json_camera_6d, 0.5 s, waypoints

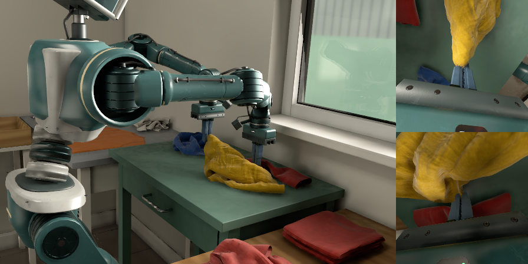R 195 99 1394, -4 97 24, -57 -22 79, 2. L 30 20 1451, -4 97 24, -82 11 -56, 2. Base. Camera 1291, 4 -97 -24
{"right": {"position": [0.195, 0.099, 1.394], "rotation": [-0.818, 0.108, -0.566, -0.574, -0.220, 0.788], "gripper": 0.002}, "left": {"position": [0.030, 0.020, 1.451], "rotation": [0.571, 0.223, -0.790, -0.820, 0.105, -0.562], "gripper": 0.002}, "base": [0.000, 0.000, 0.000]}

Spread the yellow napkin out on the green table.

{"right": {"position": [0.195, 0.053, 1.359], "rotation": [-0.941, 0.084, -0.329, -0.339, -0.261, 0.904], "gripper": 0.000}, "left": {"position": [0.028, -0.018, 1.436], "rotation": [0.570, 0.222, -0.791, -0.821, 0.148, -0.551], "gripper": 0.001}, "base": [0.000, 0.000, 0.000]}
